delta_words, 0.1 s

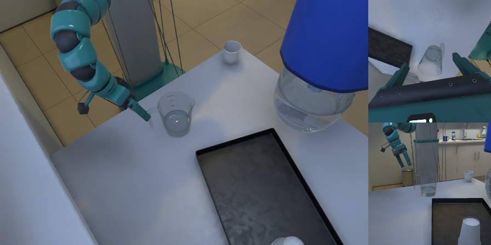R -186 662 489, 38 92 5, -74 28 61, 110. Camera 1584, -4 83 55, 100 5 0

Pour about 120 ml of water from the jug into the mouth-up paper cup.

R left 14 down 15 near 7 tipnear 7 ccw 12 tipleft 8
